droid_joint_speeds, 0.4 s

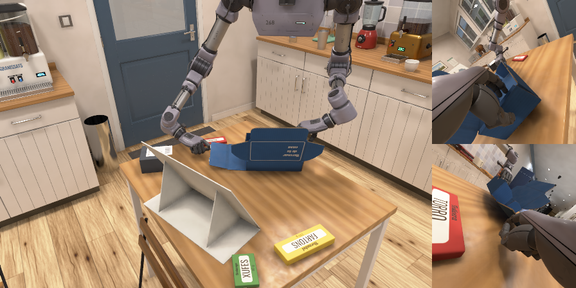R joints -5 29 61 95 -79 -117, 273 -328 2, 7 38 -92, 19 90 38, 0, tips 33 78 94, 26 110 121, 5 40 64, -11 37 58, -27 36 55. L joints -29 3 118 56 -82 -86, 214 113 106, 4 -29 -96, -14 95 -29, 44, tips 15 -18 125, 23 -76 125, 5 -77 125, -13 -77 122, -34 -77 109. Torso joints 643. Base. Camera 1445 123 810, -82 -27 -51, -29 96 -4

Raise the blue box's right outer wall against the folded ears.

[0.13, -0.02, -0.25, -0.03, -0.05, -0.13, 1.00, 0.000, 0.000, 0.000, 0.000, 0.000, 0.000, 0.000, 0.000, 0.000, 0.000, 0.000, 0.000, 0.000, 0.000, 0.000, 0.00, 0.00, 0.00, 0.00, 0.00, 0.00, 0.54, 0.000, 0.000, 0.000, 0.000, 0.000, 0.000, 0.000, 0.000, 0.000, 0.000, 0.000, 0.000, 0.000, 0.000, 0.000, 0.000, 0.000, 0.000, 0.000]
